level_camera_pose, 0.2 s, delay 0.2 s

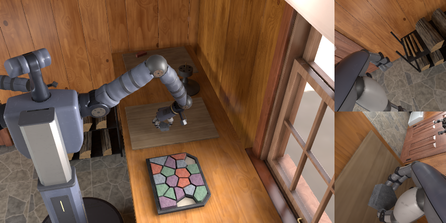R -23 1244 1364, -3 95 32, -99 0 -11, 43, tips 15 16 124, 24 73 125, 7 75 125, -10 42 56, -22 42 51. L -690 1197 1490, 0 100 0, 34 0 -94, 85, tips 15 3 125, 24 -97 125, 6 -97 126, -10 -40 66, -21 -39 59. Base. Camera 2143, 0 64 76, 100 0 0
R494811591497595532401500489043t500500500i500500500m500500500r500500500l500500500 L328799623500600500534500406085t500500500i500500500m500500500r500500500l500500500 B500500500

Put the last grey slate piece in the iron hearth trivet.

R494811591497595532401500489028t501513498i499493499m500492498r500499500 Ll501500499 B391500500
